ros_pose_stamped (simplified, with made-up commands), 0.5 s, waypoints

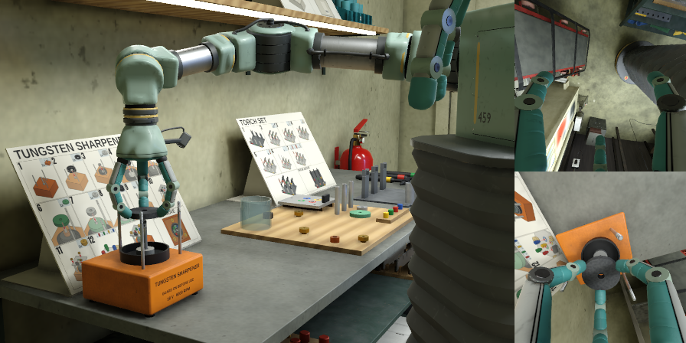R 627 -256 166, 0 0 -100, -2 100 0, 49, tips 0 -32 146, 29 17 146, -28 16 146. L 346 358 387, 0 0 -100, 0 -100 0, 142, tips 0 82 147, 71 -41 147, -71 -41 147. Base. Camera 604 796 397, -17 -97 -16, -99 17 0
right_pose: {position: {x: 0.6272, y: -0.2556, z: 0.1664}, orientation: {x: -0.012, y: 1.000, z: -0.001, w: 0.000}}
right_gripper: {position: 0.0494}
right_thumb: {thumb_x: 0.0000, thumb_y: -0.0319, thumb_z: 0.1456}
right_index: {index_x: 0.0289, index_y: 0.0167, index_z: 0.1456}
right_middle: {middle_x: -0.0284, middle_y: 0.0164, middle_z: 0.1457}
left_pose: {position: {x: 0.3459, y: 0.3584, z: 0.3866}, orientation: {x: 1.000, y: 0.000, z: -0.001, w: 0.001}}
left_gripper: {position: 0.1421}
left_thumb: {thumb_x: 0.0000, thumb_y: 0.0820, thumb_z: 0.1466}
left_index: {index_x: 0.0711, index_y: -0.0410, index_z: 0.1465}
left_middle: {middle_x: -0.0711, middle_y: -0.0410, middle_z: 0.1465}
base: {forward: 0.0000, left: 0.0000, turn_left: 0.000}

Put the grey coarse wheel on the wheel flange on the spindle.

right_pose: {position: {x: 0.6289, y: -0.2572, z: 0.1580}, orientation: {x: -0.012, y: 1.000, z: -0.001, w: 0.000}}
right_gripper: {position: 0.0348}
right_thumb: {thumb_x: 0.0000, thumb_y: -0.0214, thumb_z: 0.1420}
right_index: {index_x: 0.0151, index_y: 0.0091, index_z: 0.1406}
right_middle: {middle_x: -0.0148, middle_y: 0.0091, middle_z: 0.1415}
left_pose: {position: {x: 0.3458, y: 0.3583, z: 0.3866}, orientation: {x: 1.000, y: 0.000, z: -0.001, w: 0.001}}
base: {forward: 0.0000, left: 0.0001, turn_left: 0.000}
